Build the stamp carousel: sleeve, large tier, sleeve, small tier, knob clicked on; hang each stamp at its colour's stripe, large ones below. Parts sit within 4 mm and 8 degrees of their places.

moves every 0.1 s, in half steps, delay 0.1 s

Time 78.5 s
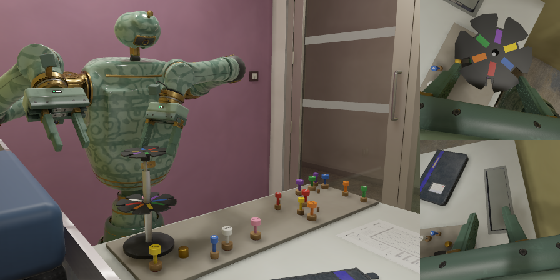C510 R437533408547570447424501434039e355523473 L463551472472590467422499563091e519496551

hold
L500512500499500501500
L499524499497500503500
L500526500
L500522500
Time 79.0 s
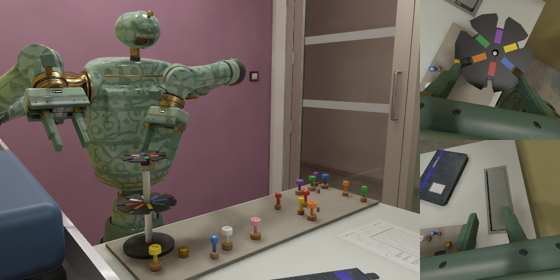C510 R437533409547570447425501434039e355523473 L463554472470589466422498563091e520498551

L500516500
L499508501
hold
L500502500500500500510
L500500500500500500509
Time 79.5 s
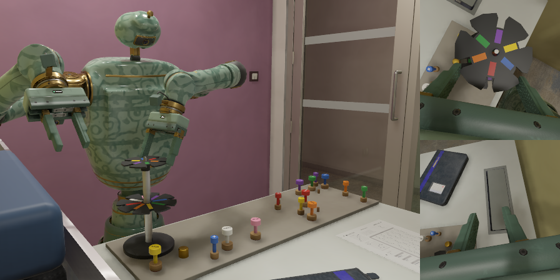C510 R437533408547570447424501434039e355523473 L463557472470589466422498563091e520501551

hold
hold
hold
hold
hold
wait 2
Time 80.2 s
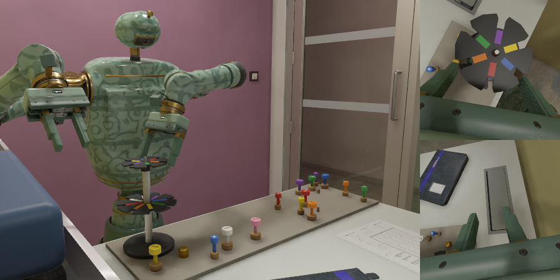C510 R437533408547570447424501434039e355523473 L463557472470589466422498563100e520501550

hold
L500500503
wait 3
L505478510
L511458518
L514452520
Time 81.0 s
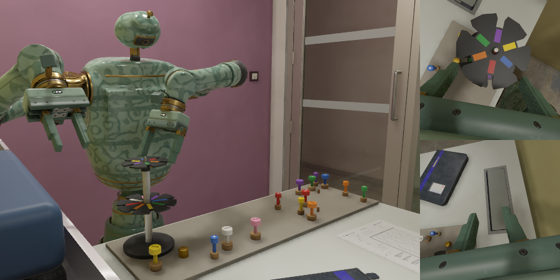C510 R437533408547570447425501434039e355523473 L463554473471589466422498562100e521500551

L514458518e514468518
L508476509e505476510
L502490504e501496501
Le500500500
hold
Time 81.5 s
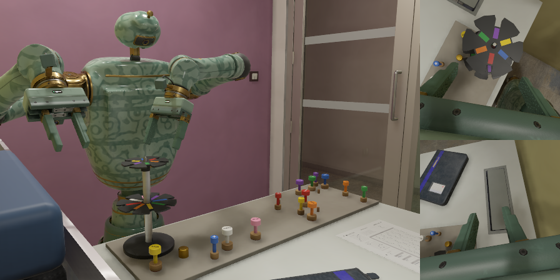C510 R437533408547570447425501434039e355523473 L466547476470589466422498563100e524494554

hold
hold
R500498500 L500498500
R500496500e501506496 Le501506499
Re504514493 L499496501e504510498
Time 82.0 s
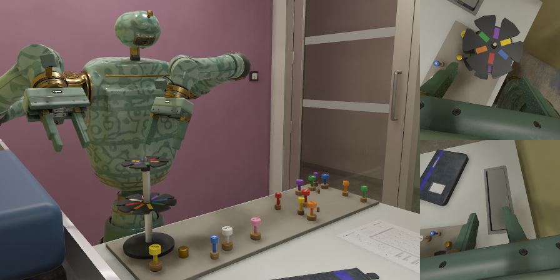C510 R437533408547570447425501434039e355523473 L466547476470589466422498563100e524494555

Re505520491 Le505512497
Re505520488 L500496500e505512497
Re506522487 Le507514495
Re509524487 Le507516495
Re508524488 Le504516496
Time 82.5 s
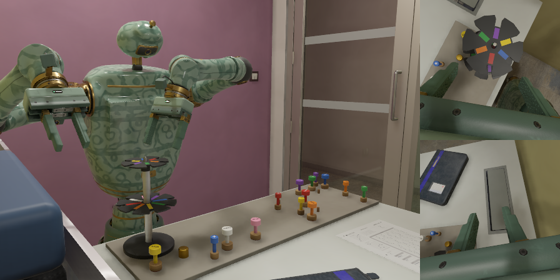C510 R437533408547570447425501434039e356528470 L466547476470589466422498563100e525497554

Re508522488 L499500501e504516496
Re506518490 Le504514496
R501500501e505514491 Le503510497
Re505508494 L499500501
R499500501
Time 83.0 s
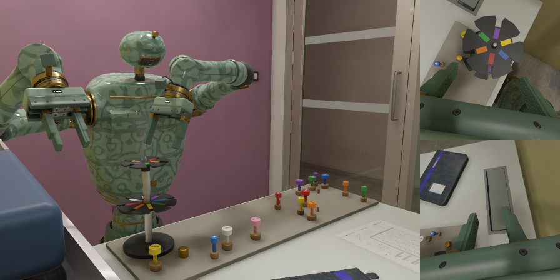C510 R437533408547570447425501434039e358534467 L466547476471589466422498563100e527501552

hold
hold
hold
hold
L513514512496496502460
